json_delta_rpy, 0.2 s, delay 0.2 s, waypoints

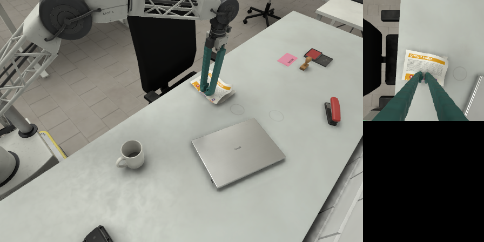R 491 979 777, 0 0 -100, 100 -7 0, 11. Camera 943 306 1535, -41 45 -79, 70 71 4

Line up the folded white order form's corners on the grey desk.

{"arm": {"position": {"x": 0.0, "y": 0.4, "z": -3.6}, "rotation": {"roll": 0.0, "pitch": 0.1, "yaw": 0.0}}}
